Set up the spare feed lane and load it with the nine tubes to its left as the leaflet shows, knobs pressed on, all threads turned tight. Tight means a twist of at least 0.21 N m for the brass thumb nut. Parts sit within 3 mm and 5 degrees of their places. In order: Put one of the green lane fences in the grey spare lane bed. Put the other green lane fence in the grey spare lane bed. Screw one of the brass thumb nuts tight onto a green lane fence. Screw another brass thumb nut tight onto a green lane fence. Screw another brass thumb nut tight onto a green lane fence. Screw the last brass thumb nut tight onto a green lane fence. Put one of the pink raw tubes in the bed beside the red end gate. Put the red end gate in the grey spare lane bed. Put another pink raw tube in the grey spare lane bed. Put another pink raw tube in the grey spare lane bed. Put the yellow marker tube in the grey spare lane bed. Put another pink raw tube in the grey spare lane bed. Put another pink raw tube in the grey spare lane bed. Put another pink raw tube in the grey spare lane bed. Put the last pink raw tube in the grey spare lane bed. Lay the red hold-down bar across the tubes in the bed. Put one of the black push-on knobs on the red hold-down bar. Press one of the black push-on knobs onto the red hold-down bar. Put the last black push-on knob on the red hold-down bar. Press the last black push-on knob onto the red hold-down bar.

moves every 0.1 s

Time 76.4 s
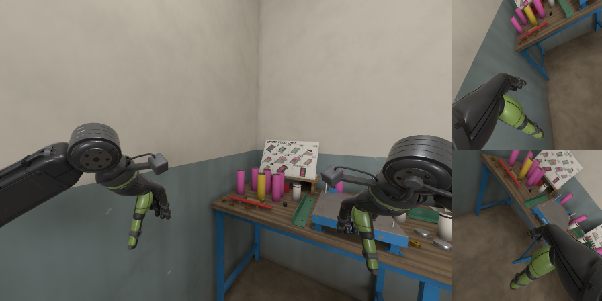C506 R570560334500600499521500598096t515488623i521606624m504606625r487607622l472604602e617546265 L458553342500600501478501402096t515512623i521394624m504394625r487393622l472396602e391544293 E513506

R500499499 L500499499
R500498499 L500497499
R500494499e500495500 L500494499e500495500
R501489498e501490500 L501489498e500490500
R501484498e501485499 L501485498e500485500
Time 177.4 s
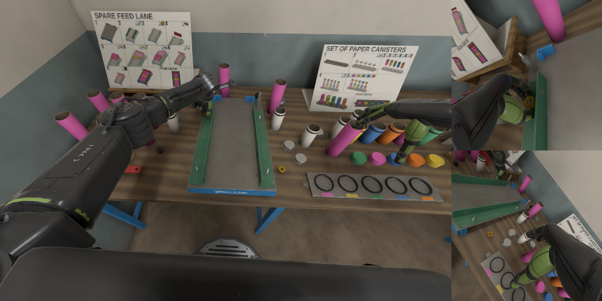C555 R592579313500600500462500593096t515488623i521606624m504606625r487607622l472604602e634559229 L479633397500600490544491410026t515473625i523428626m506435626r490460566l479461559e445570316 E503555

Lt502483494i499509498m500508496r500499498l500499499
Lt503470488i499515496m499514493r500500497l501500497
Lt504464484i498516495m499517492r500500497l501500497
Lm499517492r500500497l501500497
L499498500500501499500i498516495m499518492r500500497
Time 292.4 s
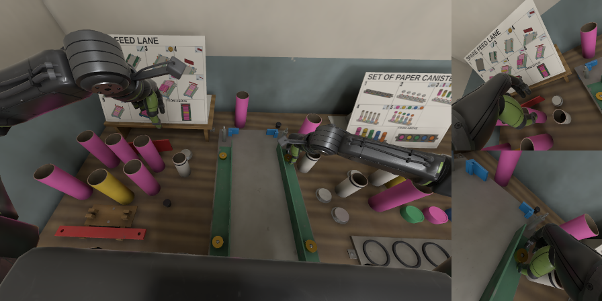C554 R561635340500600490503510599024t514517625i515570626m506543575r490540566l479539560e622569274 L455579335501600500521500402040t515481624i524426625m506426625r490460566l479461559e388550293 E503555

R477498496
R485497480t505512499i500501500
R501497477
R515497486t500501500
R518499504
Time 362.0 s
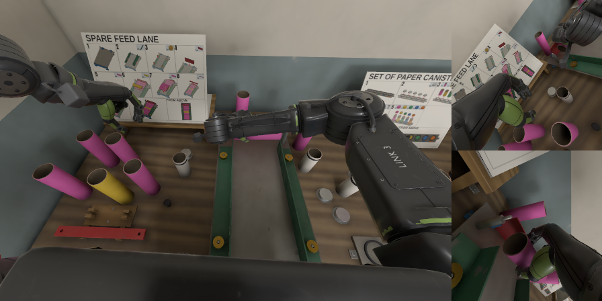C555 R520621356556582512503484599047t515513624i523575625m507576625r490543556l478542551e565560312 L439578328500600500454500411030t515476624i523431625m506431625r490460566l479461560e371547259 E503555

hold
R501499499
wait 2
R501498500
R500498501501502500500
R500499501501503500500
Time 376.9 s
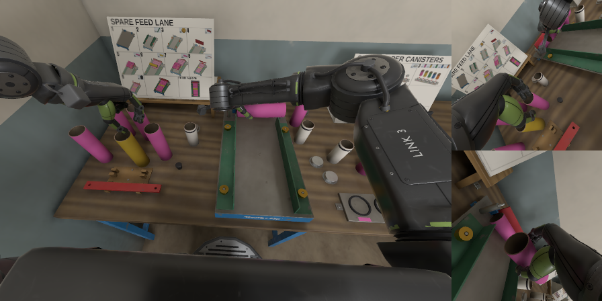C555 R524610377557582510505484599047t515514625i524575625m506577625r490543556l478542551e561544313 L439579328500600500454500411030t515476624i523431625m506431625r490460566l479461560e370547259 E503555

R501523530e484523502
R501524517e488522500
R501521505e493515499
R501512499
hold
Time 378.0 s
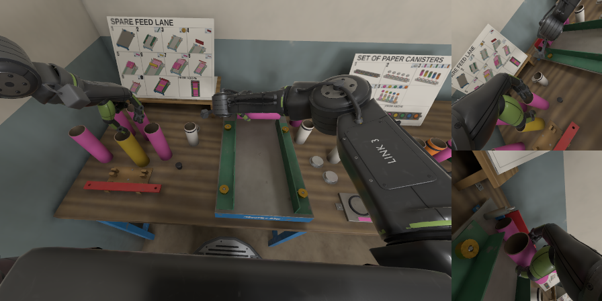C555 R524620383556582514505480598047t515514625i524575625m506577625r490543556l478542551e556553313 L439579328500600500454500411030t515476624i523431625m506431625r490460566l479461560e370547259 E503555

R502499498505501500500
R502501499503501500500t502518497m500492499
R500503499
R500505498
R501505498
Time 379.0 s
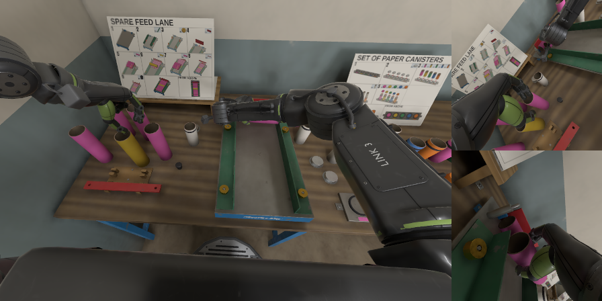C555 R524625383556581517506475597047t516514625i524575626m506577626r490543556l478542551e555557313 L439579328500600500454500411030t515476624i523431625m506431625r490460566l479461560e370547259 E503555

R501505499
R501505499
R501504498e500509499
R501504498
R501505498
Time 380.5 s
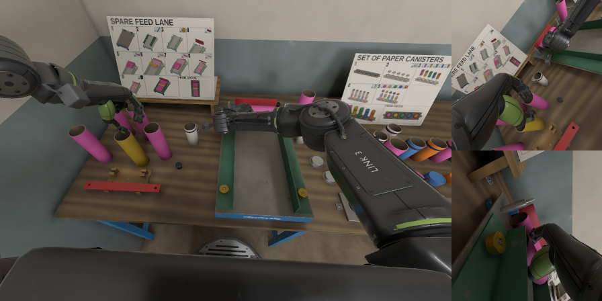C555 R524634382556581517506475597047t515514624i523575625m506577626r490543556l478542551e554565312 L439578328500600500454500411030t515476624i523431625m506431625r490460566l479461560e370547259 E503555

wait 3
R500498499
hold
hold
Rt500516498i500492499
Rt500507499i500496499m500497499
Rt500499500i500501500m500501500
Rt500498500i499503500m500503500
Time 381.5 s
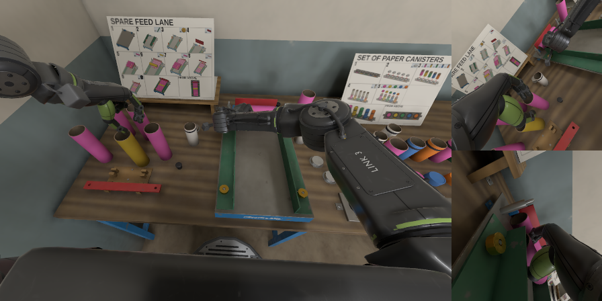C555 R524633382556581517506475597050t515512624i524576625m506578626r490543556l478542551e554565312 L439578328500600500454500411030t515476624i523431625m506431625r490460566l479461560e370547259 E503555

Rt500496500i499505500m500504500
Rt500489500i500514500m500513500r500499502l500499501
Rt500485500i500517500m500516500r500500504l501498505
Rt500490500i501512500m500512500r500499505l500499504
R501500498t501493500r500499503l500499503
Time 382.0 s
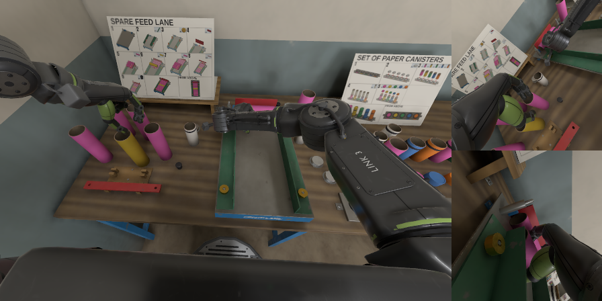C555 R524633382556581517506475597079t513500625i523594626m506595626r490542560l478540555e554565312 L439578328500600500454500411030t515476624i523431625m506431625r490460566l479461560e370547259 E503555

Rt502495499r500497504l500500502
Rt503495499i500502500
Rr500499503l500500502
Rr500500502
R501491499t504496500l500500502
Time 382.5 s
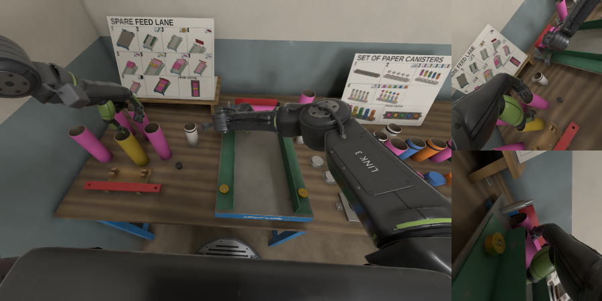C555 R524633382556581517506475597082t513498624i523594626m506596626r490540565l478540557e554565312 L439578328500600500454500411030t515476624i523431625m506431625r490460566l479461560e371547259 E503555

R501478501r500501501
R502465502500500503500t501501500l501500501
R501459500500499508500t499503500
R498460496499498513500i500499500l501499501
R494465492499498516500t499502500e525477499
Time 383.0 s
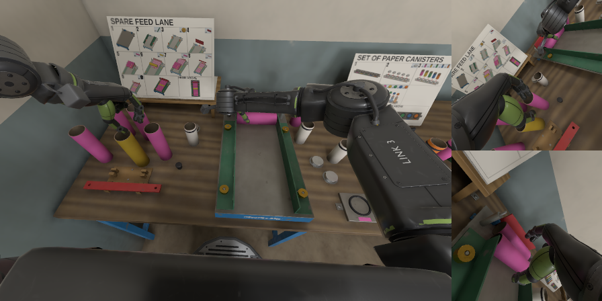C555 R523615382544588518507477597083t516498624i524595626m506596626r490541566l479539559e563555313 L439578328500600500454500411030t515476624i523431625m506431625r490460566l479461560e370547259 E503555

R489471487499498518500t499501500
R485476482499498518500
R482481478499498518500
R479484476499498519500
R477488475499498519500
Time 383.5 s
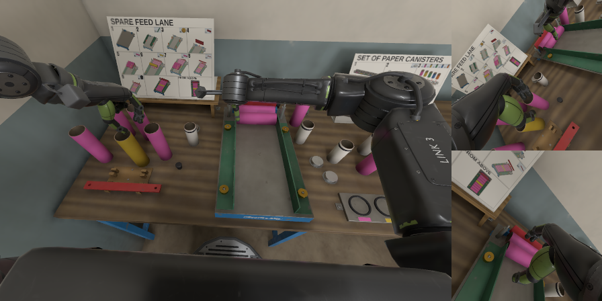C555 R511604371510598517510482598082t515498624i524595626m506596626r490541566l479539560e575550311 L439579328500600500454500411030t515476624i523431625m506431625r490460566l479461560e370547259 E503555

R477491475499498518500
R477493475498497518500e511504497
R477494477498497518500e509508497
R478495480499498518500e508513497
R478497481499498518500e507514497
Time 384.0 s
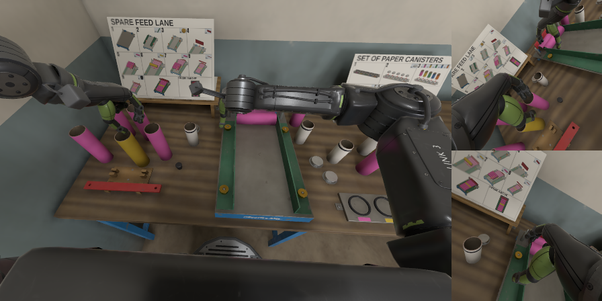C555 R498601360480597515511487599082t515498624i524595626m506596626r490541566l479539560e581554309 L439579328500600500454500411030t515476624i523431625m506431625r490460566l479461560e370547259 E503555

R478499483499497518500e505516497
R477500485499497519500e503518497
R476502487499498519500
R475504488499497518500
R472505489499497518500
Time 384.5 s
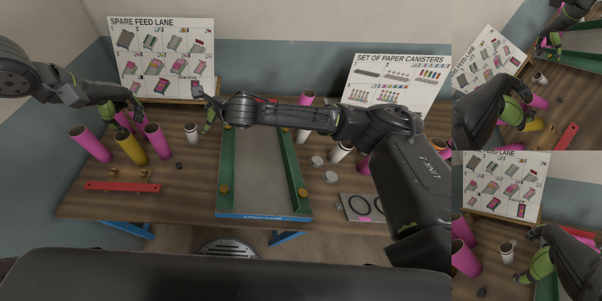C555 R482602352445583510509494599082t515498624i524595626m506596626r490541566l479539560e582564308 L439578328500600500454500411030t515476624i523431625m506431625r490460566l479461560e370547259 E503555

R470506491499497518500
R468508492499497519500
R466510493499498519500e484531494
R463512495499498518500e480532493
R462514497499497518500e475534491
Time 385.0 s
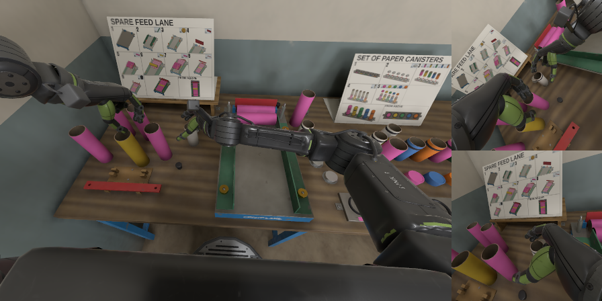C555 R463606349422562506506499600082t515498624i524595626m506596626r490541566l479539560e575581305 L439579328500600500454500411030t515476624i523431625m506431625r490460566l479461560e370547259 E503555

R466515497499498514500e475531490
R474513499500499509500e476522493
R485508499
R495502499
hold
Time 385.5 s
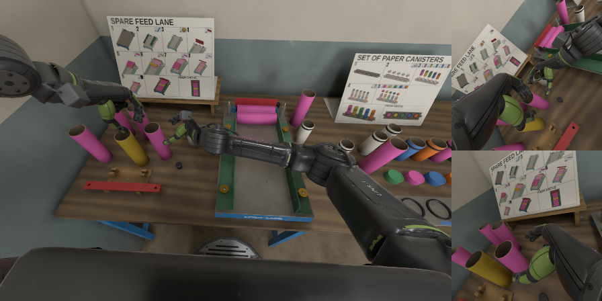C555 R451611348413550503504500600082t515498624i524595626m506596626r490541566l479539560e566591302 L439578328500600500454500411030t515476624i523431625m506431625r490460566l479461560e371547259 E503555

hold
R492505500t500503500i500499500m500498500
R482510500t500506500i500496500m500496500
R476512499m500496500
R476512500t500505500i500496500m500495500e473505497
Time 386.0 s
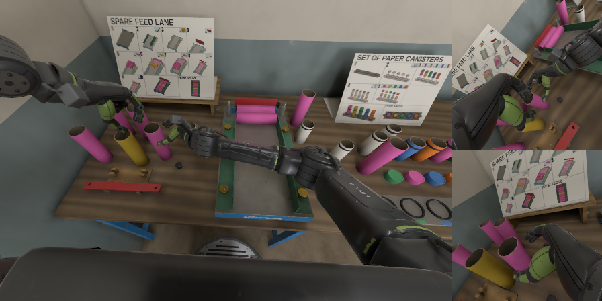C555 R444615349413550503504500600073t515503624i523592626m506592626r490541566l479539560e559593301 L439578328500600500454500411030t515476624i523431625m506431625r490460566l479461560e370547259 E503555

R478512500t500505500i500496500m500495500e475500499
R482510499t500505500i500496500m500495500e479496501
R490505499t500505500i500496500m500495500e487496502
Rt500505500i500496500m500495500e495498501
Rt500505500i500496500m500495500
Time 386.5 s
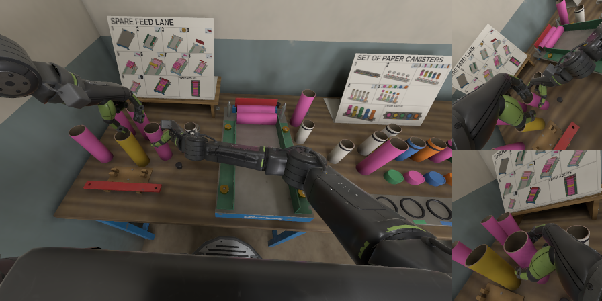C555 R436620349413550503504500600059t515511624i523585626m506584626r490541566l479539560e551592301 L439578328500600500454500411030t515476624i523431625m506431625r490460566l479461560e371547259 E503555

Rt500504500i500496500m500495500
Rt500504500i500496500m500494500
Rt500504500i500495500m500494500
Rt500499500i500495500m500500499
Ri500495500
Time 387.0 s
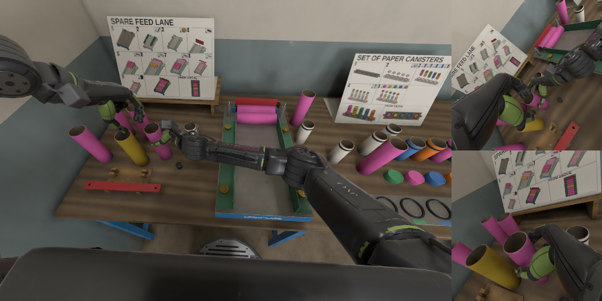C555 R436620349414550503504500600051t515513624i523578626m506580625r490541566l479539560e551592301 L439578328500600500454500411030t515476624i523431625m506431625r490460566l479461560e371547259 E503555

Rt500503500i500499500m500497499
Rt500511499i500497499m500494499r500500498l500500498
Rt501518498i500495499m500491499r500500497l500500497
Rt501519497i499493499m500491498l501500497
R501496499i499492499m500490498r500500497l501501497 L499499498
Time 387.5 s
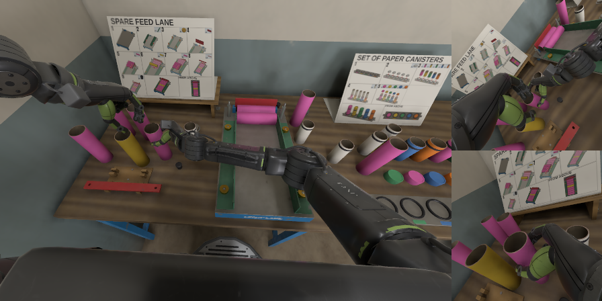C555 R436620349414550503504500600047t515515624i524578625m506579625r490540563l479539557e551592301 L439578328500600500454500411030t515476624i523431625m506431625r490460566l479461560e371547259 E503555

R501484499500500498500i499491499m500489498r500500497 L489499496501501502500
R501470500500501495500r500500497l500500498e499475514 L478499492502501503500
R503457499500501490500r500500497l500500498e497459520 L466498488501500501500
R506451499501501484500e496449521 L460498486499500498500
R511451499500501482500t501518497r500501497l500501498e495444519 L465499488499500497500
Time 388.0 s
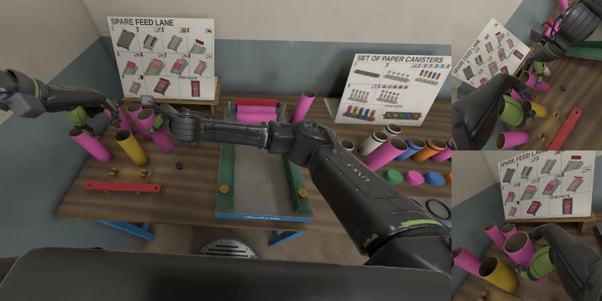C555 R438601349424565505506499600047t515515624i523577625m506578625r491540559l479540553e550577308 L423579323500600500453500412030t515476624i523431625m506431625r490460566l479461560e368549245 E503555

R518456500500500481500 L475499491
R526462503500500481500 L488499495
R534470505499501481500r499501499l500501499 L498499498
R540478506499500481500
R544485508499500481500e515470502
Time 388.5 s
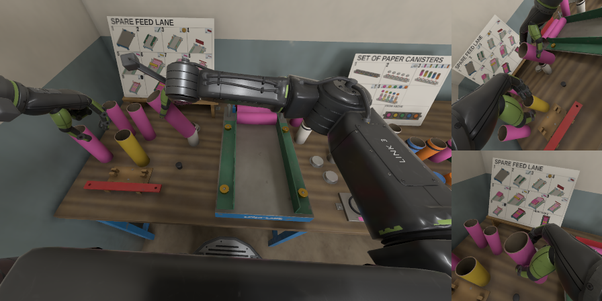C555 R456587352452587505506497600047t515515624i524577625m506578625r490542557l478541551e554554313 L418579322500600500453500412030t515476624i523431625m506431625r490460566l479461560e368550238 E503555

R546491510499500481500r500501499e516474500 Le500500500
R546496512500501481500e516479499
R546501513500501481500 L500499498
R545502514500501481500
R545507514500501481500
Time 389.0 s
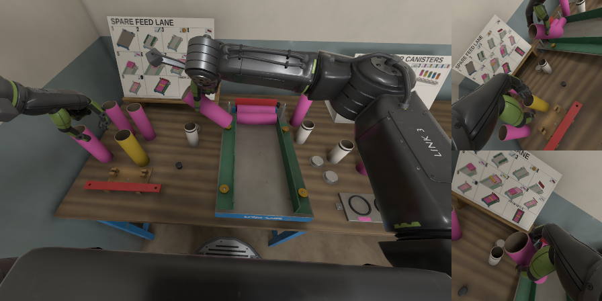C555 R482587360485599505506496600047t515515624i524577625m506578625r490543556l478541551e563543313 L418579321500600500453500412030t515476624i523431625m506431625r490460566l479461560e368550238 E503555

R544509514501501481500
R544512514502502481500e508492498
R545515513502502481500e508493498
R545518511502502481500
R545521510502502481500
